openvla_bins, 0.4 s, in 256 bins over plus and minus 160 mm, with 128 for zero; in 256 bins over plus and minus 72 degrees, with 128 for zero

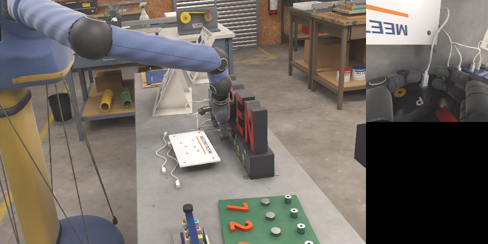R 149 31 1601, 7 61 79, -18 -77 62, 25, tips 0 -24 159, 15 23 160, -15 22 160. Base. Camera 673, -8 -93 -37

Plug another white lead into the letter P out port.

116 121 117 123 131 125 41 128 128 128 128 128 128 128 128 128 128 128 128
